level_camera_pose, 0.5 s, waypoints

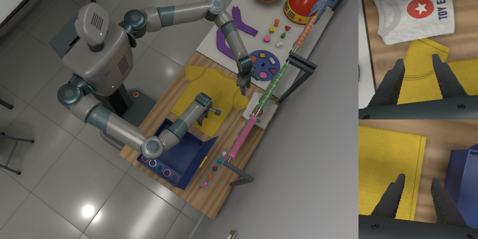R 156 1417 440, 10 99 -7, -55 0 -83, 48. L 432 1444 645, 26 95 -17, -55 0 -84, 51. Base. Camera 1586, 1 95 30, 100 -1 0
R539854360510599493445500417048 L608861411526595483445500416051 B500500500

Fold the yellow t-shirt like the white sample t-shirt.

R556870357514599491445500417042 L616878408516598490445500416040
